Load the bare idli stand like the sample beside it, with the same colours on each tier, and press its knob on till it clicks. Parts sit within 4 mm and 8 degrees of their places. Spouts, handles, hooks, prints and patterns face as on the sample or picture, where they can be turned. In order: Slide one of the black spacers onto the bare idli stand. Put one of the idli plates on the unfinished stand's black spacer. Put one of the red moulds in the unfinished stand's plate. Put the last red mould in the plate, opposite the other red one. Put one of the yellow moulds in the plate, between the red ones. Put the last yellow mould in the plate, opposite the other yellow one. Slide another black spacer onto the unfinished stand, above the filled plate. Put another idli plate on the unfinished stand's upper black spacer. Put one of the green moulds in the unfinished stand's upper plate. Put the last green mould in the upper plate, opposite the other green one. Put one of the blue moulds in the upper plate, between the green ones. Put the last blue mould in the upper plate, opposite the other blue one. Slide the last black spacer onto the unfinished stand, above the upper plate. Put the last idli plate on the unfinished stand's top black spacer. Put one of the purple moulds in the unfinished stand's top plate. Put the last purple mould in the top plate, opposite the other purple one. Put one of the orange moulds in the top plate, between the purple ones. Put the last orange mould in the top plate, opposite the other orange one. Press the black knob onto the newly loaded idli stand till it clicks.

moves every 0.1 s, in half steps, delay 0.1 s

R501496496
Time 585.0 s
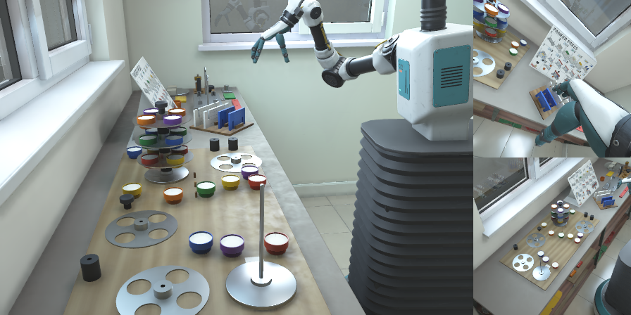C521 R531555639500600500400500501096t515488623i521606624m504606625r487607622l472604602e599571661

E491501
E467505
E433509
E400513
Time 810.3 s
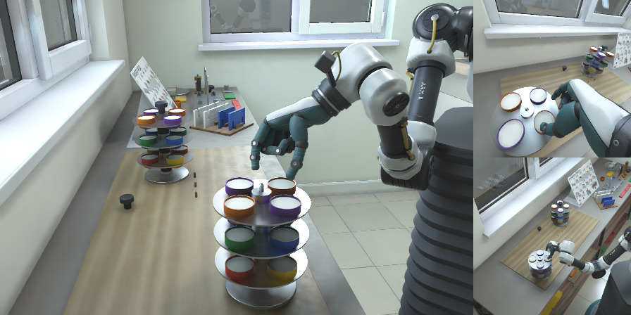C521 R514571420473589463420500559036t515511625i515582625m506543572r490540563l479539557e592587457

R402508569506482496500m500500501r500500502
R401526571506480496500m500500501r500500502
R404540568508480497500l501500501
R408554563508480497500r500500501
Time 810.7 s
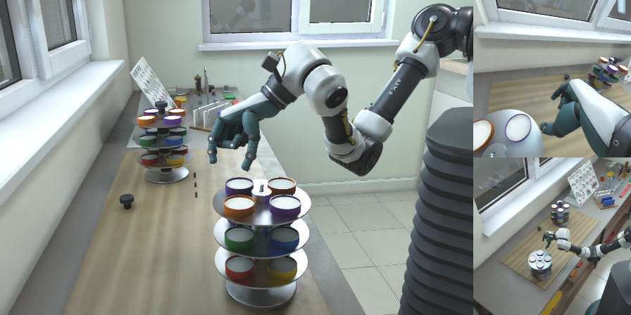C521 R494574434480591463413500549036t515512625i516582625m506544574r490541565l478539559e570585478

R410562560508480497500
R412568561508478497500
R414570559510478498500
R420568555510480498500
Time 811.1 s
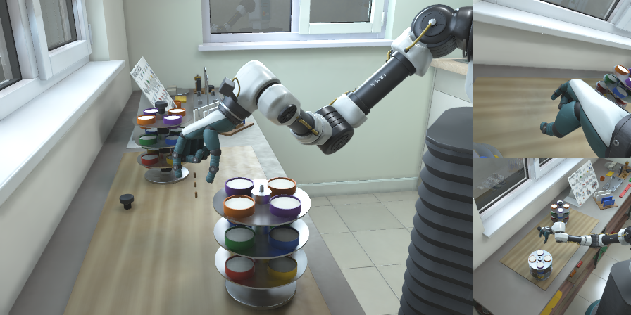C521 R476587446488594467406500535036t515512625i516582625m506544574r490541566l479539560e559580501

R430560549507482499500
R445546538504486500500
R462532528504490502500
R481516514
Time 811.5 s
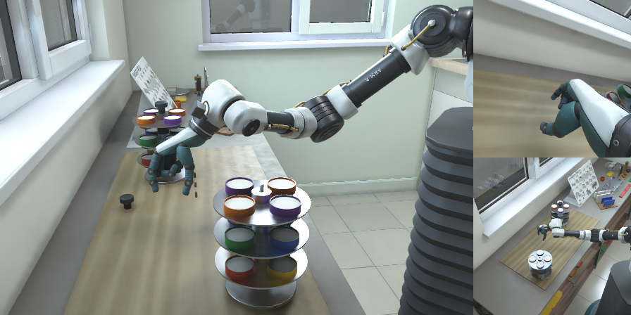C521 R463599456493595470403501524036t515512625i516582625m506544574r490541566l479539560e555575509

R495506507
hold
hold
hold
B500497500
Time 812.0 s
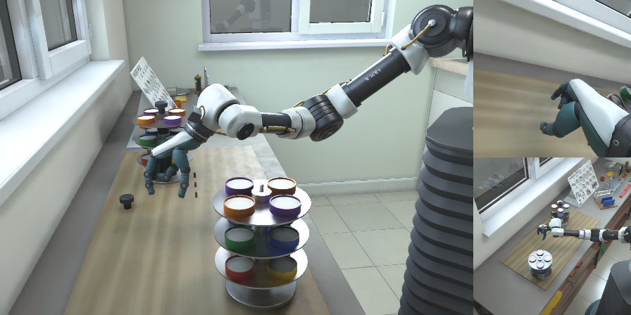C521 R461601457493595471403500523036t515512625i516582625m506544574r490541566l479539560e554575510

B498490501
B496480501
B495471501
B495464502
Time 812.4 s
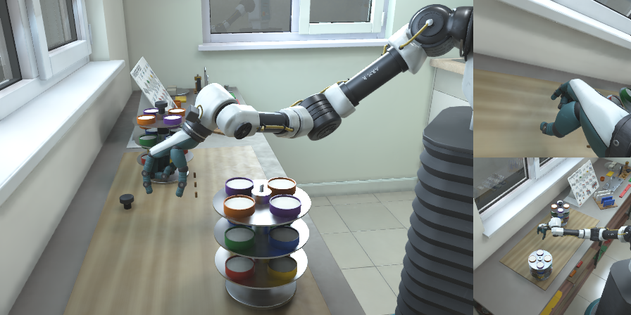C521 R458600459493595471403500523036t515512625i516582625m506544574r490541566l479539560e551575513

B494462502
B494464502
B495470501
B496478501
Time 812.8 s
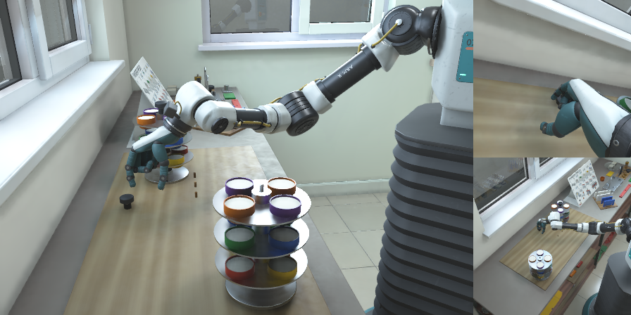C521 R446601470493595471403500523036t515512625i516582625m506544574r490541566l479539560e540575523

B498489501
hold
hold
hold
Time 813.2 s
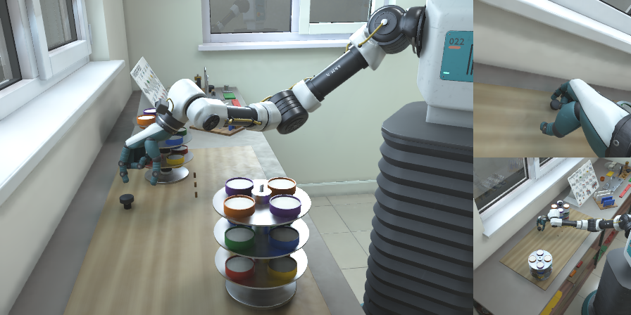C521 R442601474493595471403500522036t515512625i516582625m506544574r490541566l479539560e536575527

hold
hold
hold
hold
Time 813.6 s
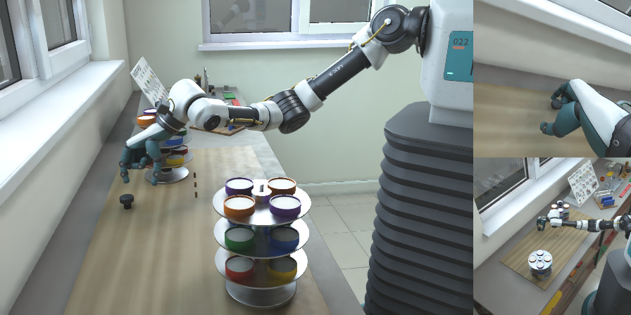C521 R443601473493595471403500522036t515512625i516582625m506544574r490541566l479539560e536575527

hold
hold
hold
R501498503
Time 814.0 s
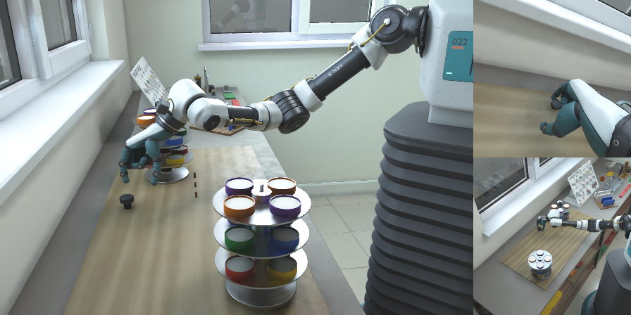C521 R442601473493595471403500522036t515512625i516582625m506544574r490541566l479539560e536575527

R492504508500498500500
R482510516503496499500
R470520524503494499500
R463528530504492500500
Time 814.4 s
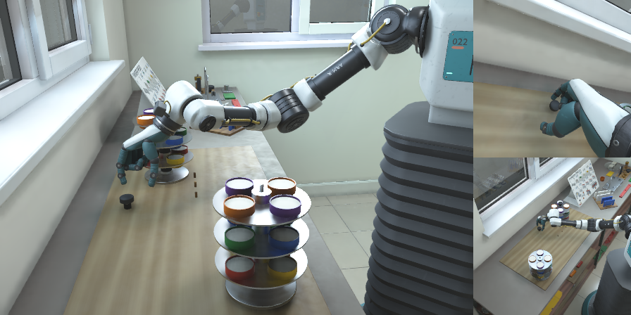C521 R440603475494596472402500521036t515512625i516582625m506544574r490541566l479539560e535574527

R463526530504492502500
R473520523502494501500
R486510513
hold
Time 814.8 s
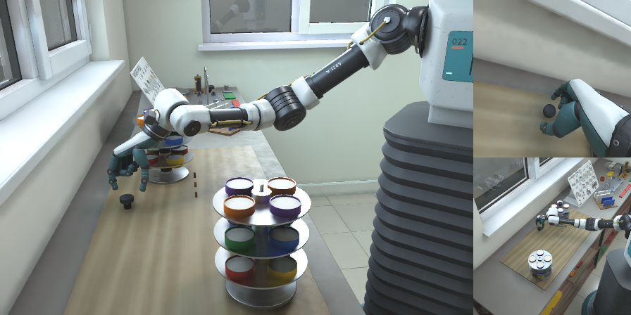C521 R433609481496596473401500516036t515512625i516582625m506544574r490541566l479539560e533572525

R504496502502500501500
R504494500
hold
R498500504t500504500i499495500
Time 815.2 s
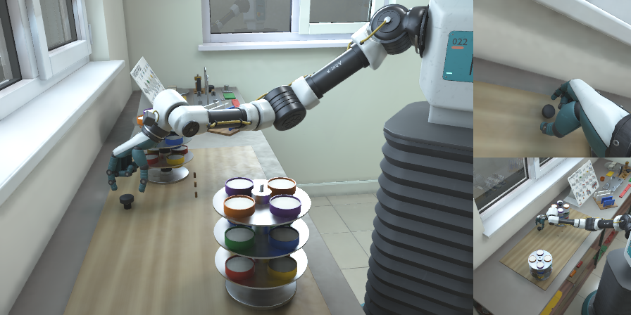C521 R432609481496596474401500516036t515512625i516582625m506544574r490541566l479539560e533571524

R492512509502498501500
R492522509502496501500t500504500i500495500
R495528507t500504500i500494500
R500528504t500504500
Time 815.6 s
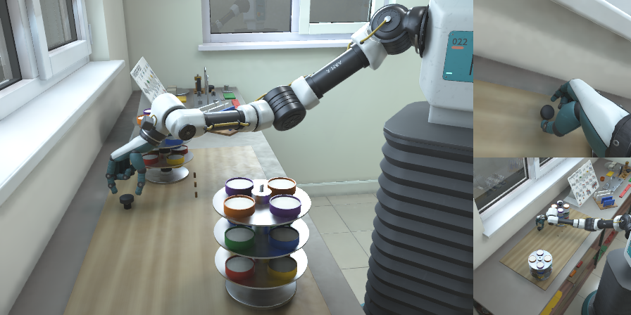C521 R431612482496597475401500514029t515516625i515577626m506544574r490541566l479539560e532571523

R501522503t500504500i500494500
R502510501t500504500i500494500
Rt500505500i500494500
R504496500t500505500i500494500
